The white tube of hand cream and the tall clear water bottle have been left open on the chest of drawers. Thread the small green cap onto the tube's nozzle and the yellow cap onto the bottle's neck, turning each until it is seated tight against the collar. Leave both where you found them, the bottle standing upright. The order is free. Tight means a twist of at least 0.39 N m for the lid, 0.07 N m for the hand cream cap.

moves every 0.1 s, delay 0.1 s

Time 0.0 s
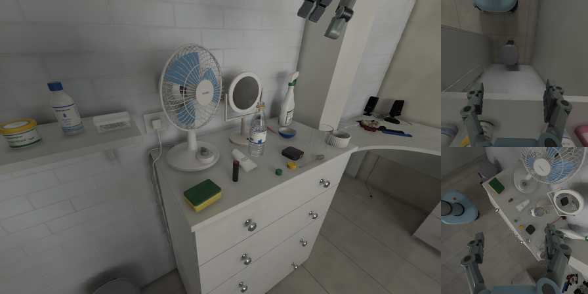C530 R544495347473592528504472596104e626442286 L380553309501600501414501448104e418522244 E469530

hold
E506510
E519531
E533555
E538564
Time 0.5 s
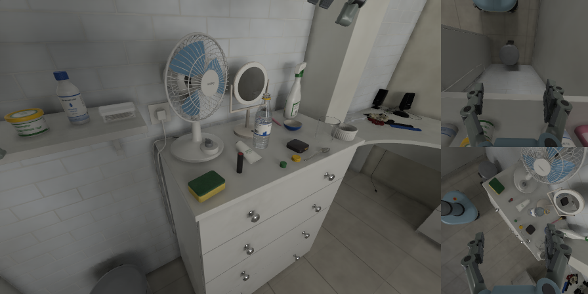C536 R552492345474592530510472596104e629439279 L385551317501600501411501454104e419519249 E473536

E530552
hold
hold
hold
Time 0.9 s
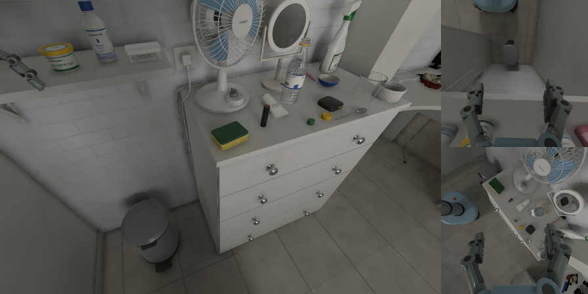C546 R564488341478592532519472594104e634434268 L395546330501600500407501463104e422515259 E478546

hold
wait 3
R500499501
R500499505501500503500
R500499512501500506500
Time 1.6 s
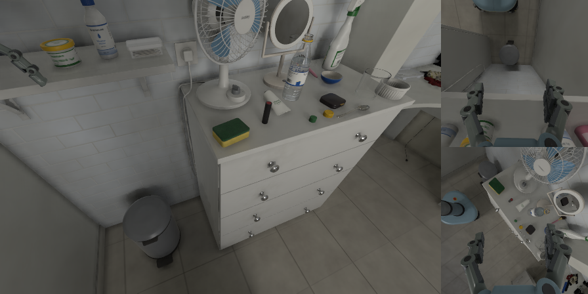C546 R564487341477592532520472594104e635436268 L395546330501600500407501463104e422515260 E479546

R502499521502500509500
R504499529503501512500
R506500535504501515500 L500499499
R509504540505502517500
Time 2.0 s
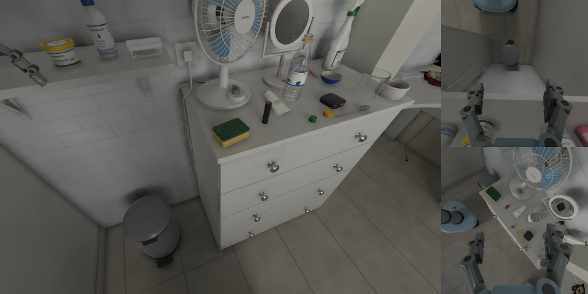C546 R565487351463586535524473593104e637447271 L395546330501600500407501463104e422515260 E479546

R513510544505504519500
R517518547505505520500
R521528547504506519500 L500500500
R522538545504508518500
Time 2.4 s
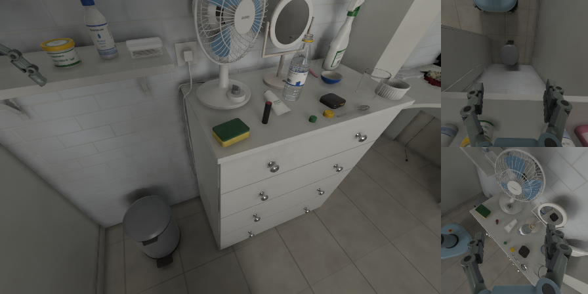C546 R571493370443571542536476590104e638473277 L395546330501600500407501463104e422515260 E479546

R521547542503509518500
R519556536502510516500
R515564529501510514500
R511568521499510512500
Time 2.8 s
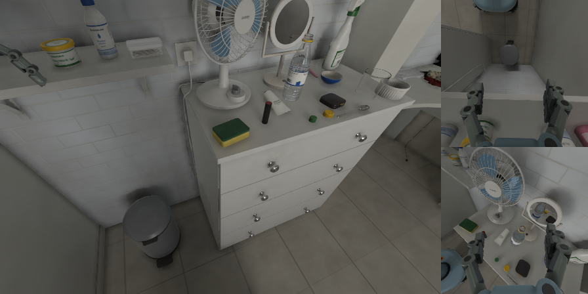C546 R579514387432553551552485584104e630498279 L395546330501600500407501463104e422515259 E479546

R506567514498509510500
R501562508498508507500
R498554503497506505500
R497544500497505504500
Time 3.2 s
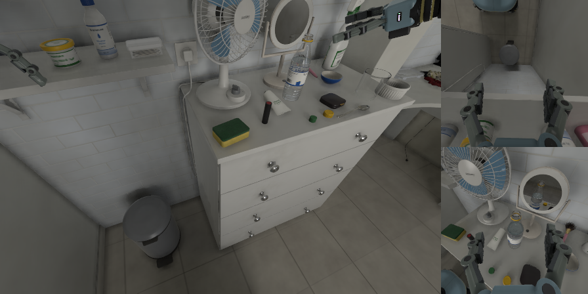C546 R581542392431545557562496578104e620515280 L395546330501600500407501463104e422515259 E479546

R496530499498504503500
R497516498
R499505498
hold
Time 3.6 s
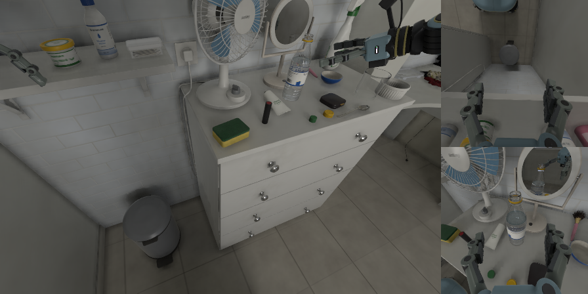C546 R580553392432544559565500576104e617519279 L395546330501600500407501463104e422515259 E479546

R501499500
hold
R498501502500500500488
R493507507
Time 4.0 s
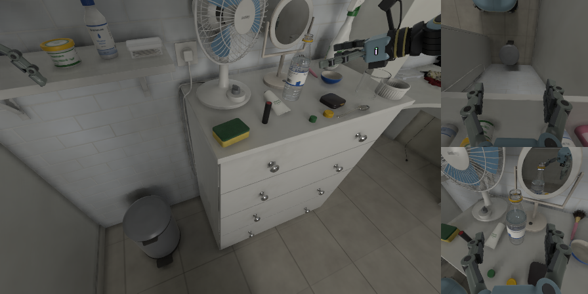C546 R580553392432544559565500576104e616520279 L395546330501600500407501463104e422515260 E479546

R488514513
R482519518
R479521520
R480521519
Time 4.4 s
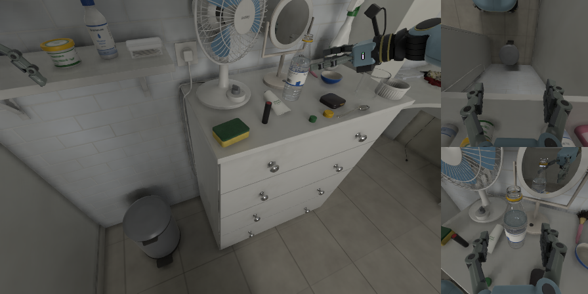C546 R574560398431543558565500576092e604524287 L395546330501600500407501463104e422515259 E479546

R482518516
R485513512
R490509509
R496505504
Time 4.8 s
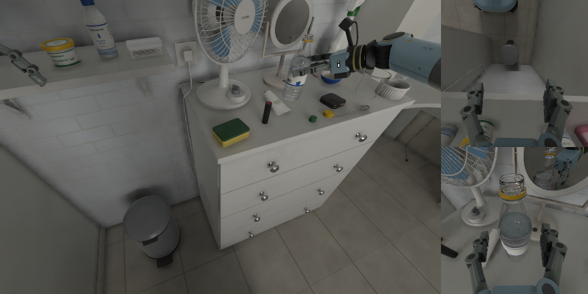C546 R567567405431543558565500576092e594523295 L395546330501600500407501463104e422515259 E479546

hold
hold
R500499500500500500460
R500499500500500500460
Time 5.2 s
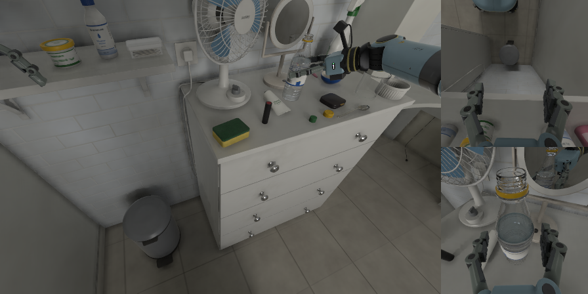C546 R566568406432544559565500576092e593523295 L395546330501600500407501463104e422515260 E479546

R500499500500500500460
R500499499500500500460
R500499499500500500460
R500500499500500500490
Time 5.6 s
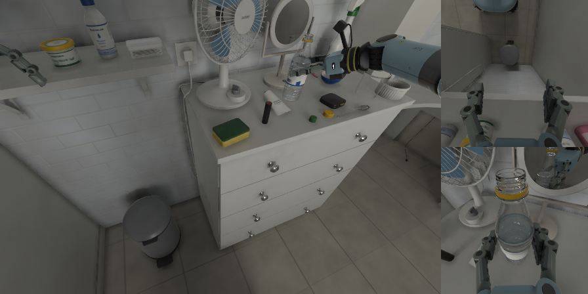C546 R566567406432544558565500576060e593523295 L395546330501600500407501463104e422515259 E479546

R500500499500500500490
R500500499500500500490
hold
hold
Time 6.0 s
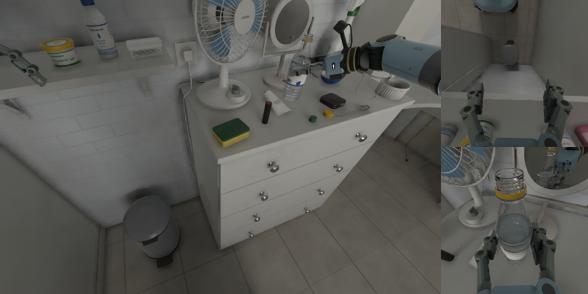C546 R566567406432543559565500576058e593523295 L395546330501600500407501463104e422515260 E479546

hold
hold
R500491499 L508505499502497497488
R499481498 L516512499503494493500
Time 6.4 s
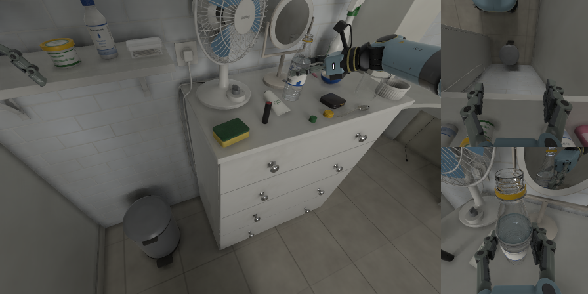C546 R566567406432544558565500576058e594524295 L396546330501600501407501462104e423516259 E479546

R492468494502497499500 L523518499504492489500
R483462487503494498500 L527519499506491487500
R474460481504492498500 L529519498505490486500
R468463476504491498500 L530517497504489485500
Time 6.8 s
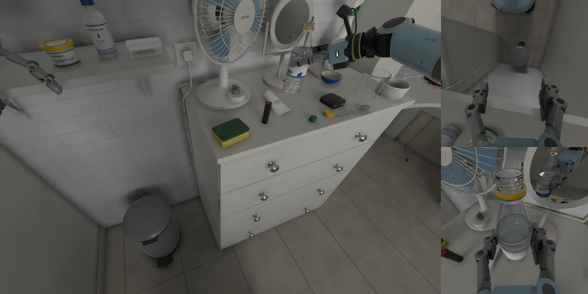C546 R561555402430545556561497579058e600525289 L406554330516598508414518452092e424523254 E479546

R463470472503491499500 L530513497502489484500
R460476470502490501500 L530511497500490484500
R457482468501490502500 L530508497499490484500
R456487467500491502500 L529506498497490484500
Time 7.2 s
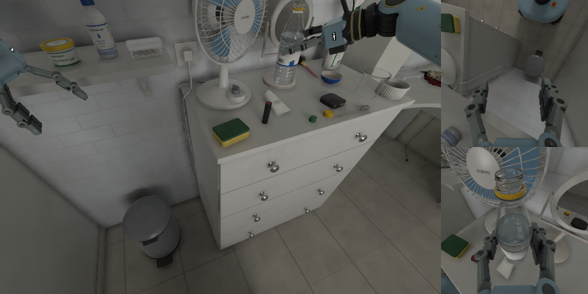C546 R545544390424544548551493586058e603528284 L419560329536592514429537440092e426529249 E479546

R456491466499492502500 L528503498496491484500
R456493466499492502500 L528502498495491484500
R456494465499492501500 L527501498494492484500
R455495465500492501500 L525499498494492484500
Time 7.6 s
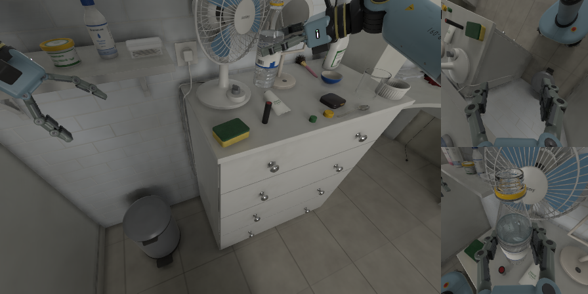C546 R527541376419544539541495591058e598534279 L431561328555583514448547428092e428531248 E479546

R454496466500492501500 L522498499494492484500
R454498468499491501500 L520498499494493484500
R453498470498491500500 L517498500494493484500
R452499472498491500500 L514498500494492484500
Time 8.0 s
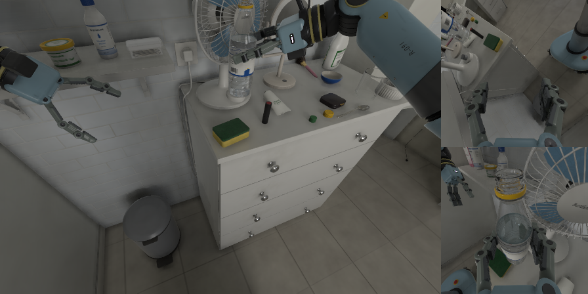C546 R508540362415544529530496595058e584542276 L441561328571569514468549419092e428532247 E479546

R451499474499490501500 L511498500494491484500
R450499475499490501500 L509497500494492484500
R449499477498490501500 L507497501494492485500
R450499480498490501500 L505497501494491485500
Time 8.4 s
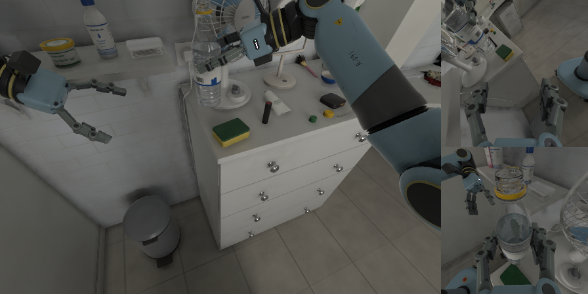C546 R486541351412545516517498599058e562547273 L445560329583552517489546412092e427533245 E479546

R458499483499491501500 L503498501494492484500
R468498486499493501500 L503498501494492484500
R483499492 L504497501494493485500
L506497502493493485500
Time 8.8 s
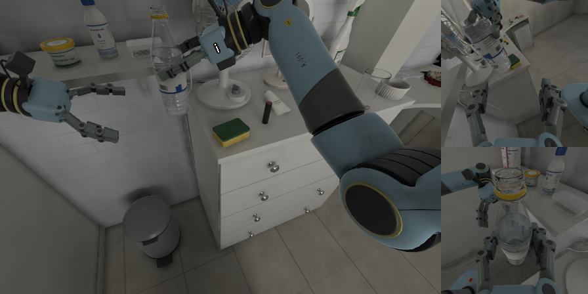C546 R470541344410544504505500600058e548546273 L447559330591534524510537408092e426534242 E479546

L507496504493494484500
L508496505493494484500
L509495507493494484500
L511496508493494484500
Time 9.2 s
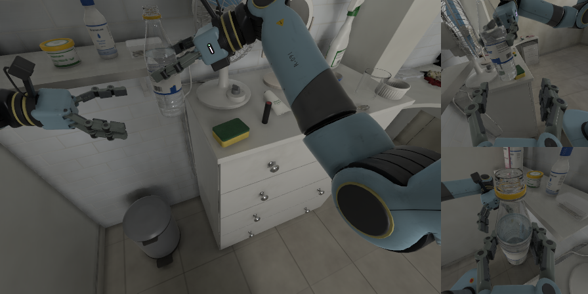C546 R469541344410544504505500600058e548546273 L450558332594515530526523406092e426534243 E479546

L513495510493494484500
L513495511493495485500
L511495511494495487500
L509496509495496490500
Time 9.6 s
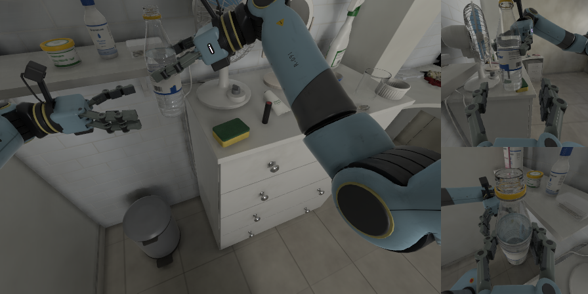C546 R469541344410544504505500600058e548546273 L455556336593496536536506407092e429533245 E479546

L505498504497498495500
R500498499
hold
hold
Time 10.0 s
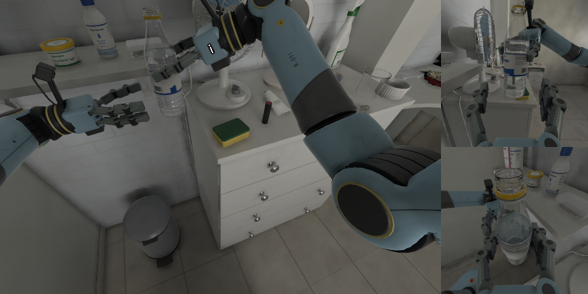C546 R469541344410544504505500600058e548546273 L457555338592491539539500408092e430533246 E479546

hold
hold
hold
R501498499 L501499498
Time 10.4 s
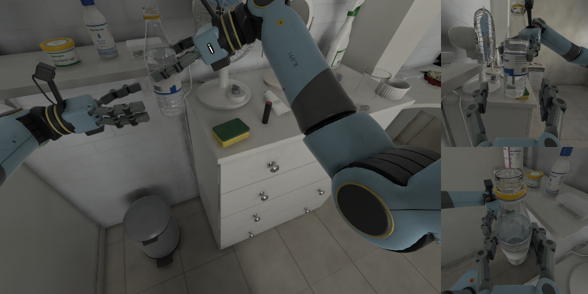C546 R469541344410544504505500600058e548546273 L457555338592492539539500408092e430533245 E479546

hold
hold
L500499500
hold
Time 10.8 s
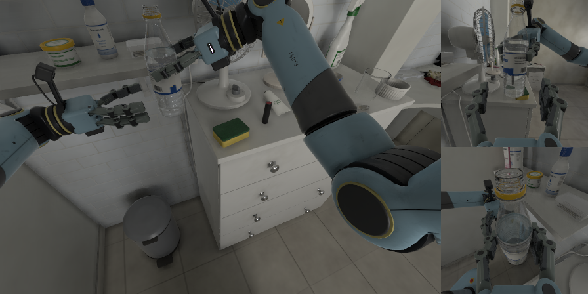C546 R469541344410544504505500600058e548546273 L457555338592492539539500408092e430534245 E479546

L507499503
L521499507
L531499511
L532499512
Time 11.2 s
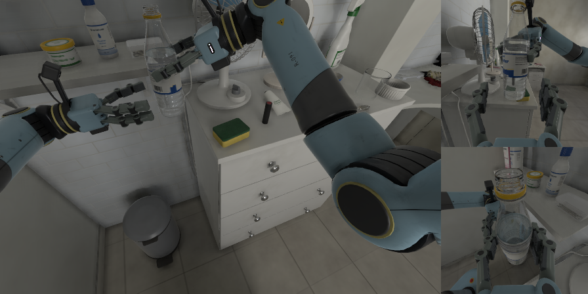C546 R469541344410544504505500600058e549546273 L462555340592491539539500408092e434533247 E479546

L529498511
L525497509
L518498507
hold
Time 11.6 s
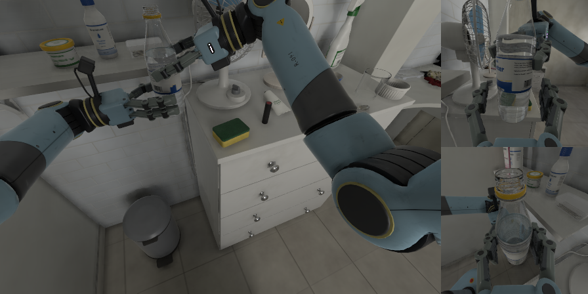C546 R469541344410544504505500600058e548546273 L474554345592491539539500408092e440531251 E479546

hold
hold
L500499499500500500460
L501499499500500500460
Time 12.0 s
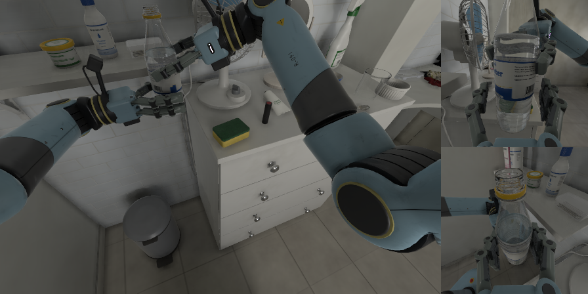C546 R469541344410544504505500600058e548546273 L475554346592491539539500408092e440531251 E479546

L501499499500500500460
L500500499500500500460
L500500499500500500460
L500499499500500500460
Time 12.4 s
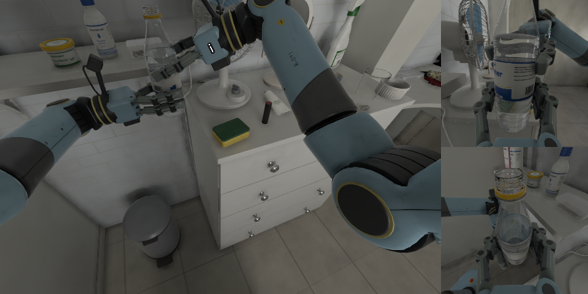C546 R469541344410544504505501600058e548546273 L475554346592492539539500408058e440531251 E479546

L500499500500500500490
L501499499500500500490
R500499499501500500490 L500499499500500500490
hold
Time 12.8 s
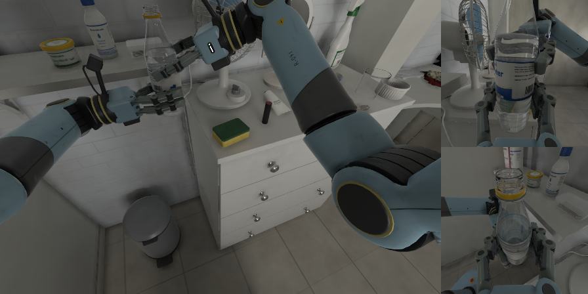C546 R469541344410544504505501600056e548546273 L475554346592492539539499408055e440531250 E479546

hold
hold
hold
hold
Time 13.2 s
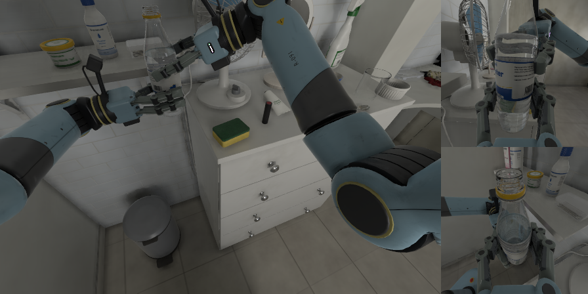C546 R469541344410544504505500600055e548546273 L475554346592491539539500408054e440531251 E479546

R500500499500500500537
hold
L501499500
hold
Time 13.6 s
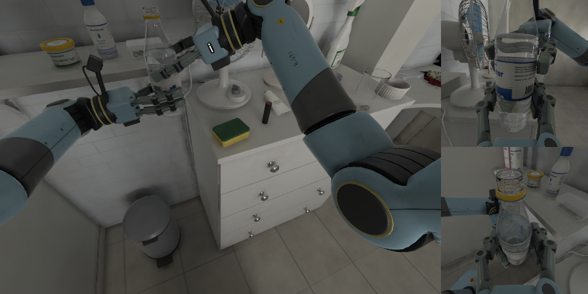C546 R469541344410544504505500600073e548546273 L475554345592492539539499408055e440531251 E479546

hold
hold
R507496499
R519490498
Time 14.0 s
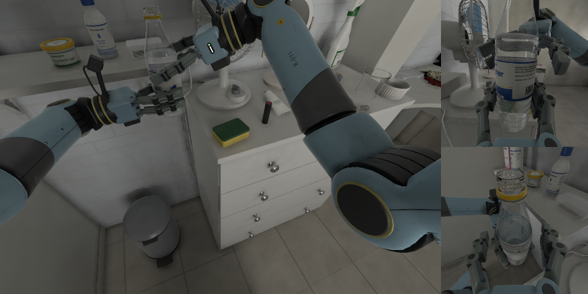C546 R470541344410544504505500600092e549546273 L475554346592492539539499408055e440531251 E479546

R534486499501499499464
R545485500501498498500
R552490503502496495500
R555499507503494491500
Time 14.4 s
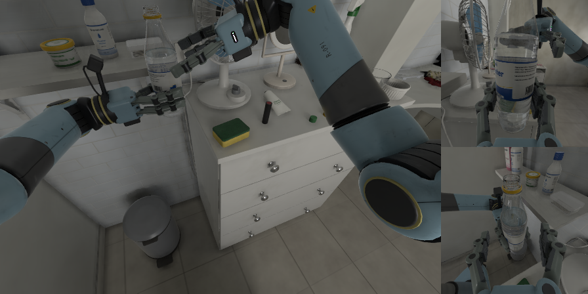C546 R485536344411546503503499600080e567545277 L475554346592492539539500408055e440531251 E479546

R555506510504492488500
R554511512504491487500
R554515514504491487500
R554519515505491487500
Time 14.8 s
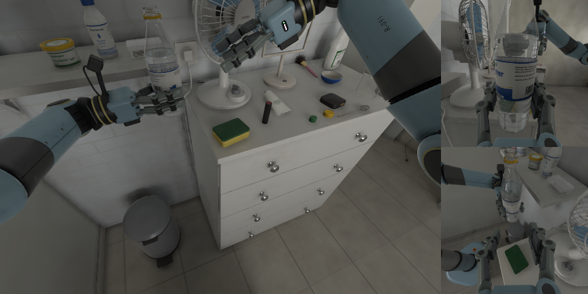C546 R508539349421561497491493599056e584537284 L475554346592492539539499408055e440531251 E479546

R553520516505491487500 L499504497500500502500
R552520516505492487500 L498513494500499505500
R552521516504492487500 L496523490500499507500
R552522516504492486500 L495531487500500510500
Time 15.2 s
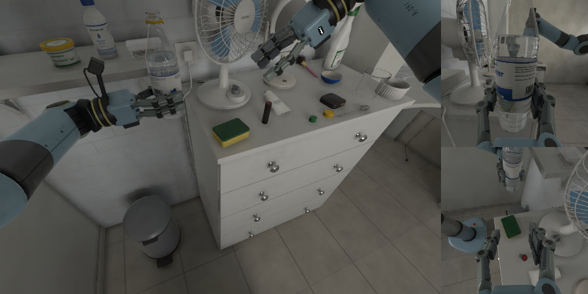C546 R531547356434574493478490597056e593530289 L475558344592496540540501408055e440533248 E479546

R552523517505492485500 L495536486500500512500
R552524517505492484500 L495536486500499513500
R552524517505493484500 L495536485500499513500
R551525516505494483500 L494537484500499513500
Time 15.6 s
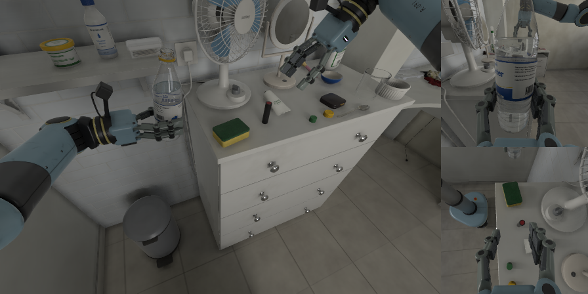C546 R553557364451587491464490593056e595525292 L473574338591513541540508409055e440537243 E479546

R550527516505494482500 L494537485500499512500
R549529516505494482500 L494537485499499512500
R547531516506494481500 L494536485499500513500
R545534515506494481500 L494536485500500513500
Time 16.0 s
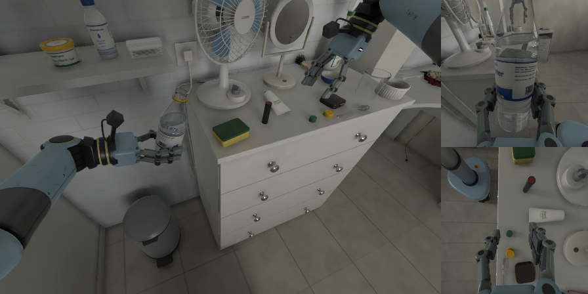C546 R574569371474596494454493589056e594523295 L470590332586529541539515409055e441541238 E479546

R540532513505495482500 L495533487500499511500
R533527511504496484500 L496528488500499509500
R522518507503497489500 L497517492500500507500
R509508503 L498507496
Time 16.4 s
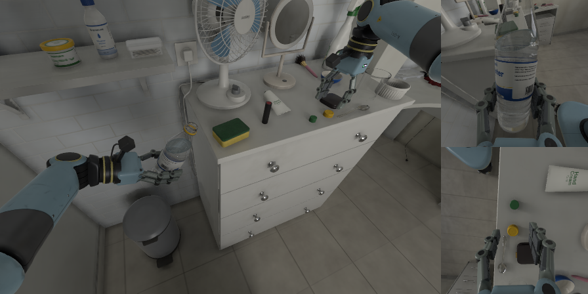C546 R590581376497600498448500585056e590523297 L468604327580542542537521409055e442543235 E479546

hold
R500500500501500499500
hold
hold
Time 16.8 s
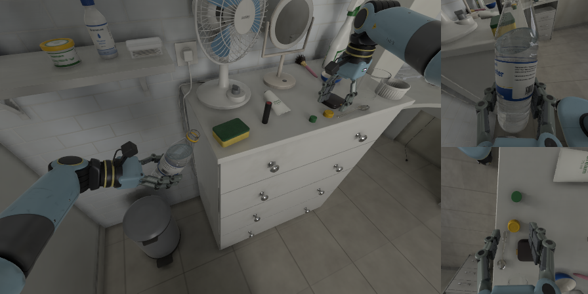C546 R591582377500600500447500585056e590523297 L468605327580544542536522409055e442543235 E479546

hold
L500498500
hold
L500498500
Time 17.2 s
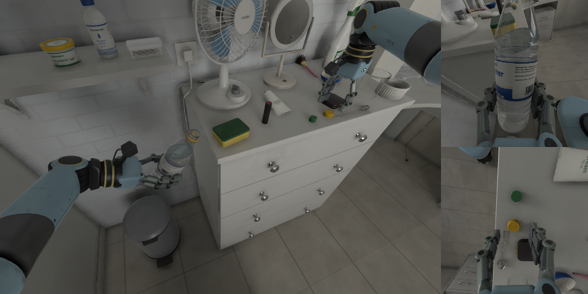C546 R591582377500600500447500585056e590523297 L468605327580544542536522409055e442543235 E479546

hold
hold
R502510499
R503521498
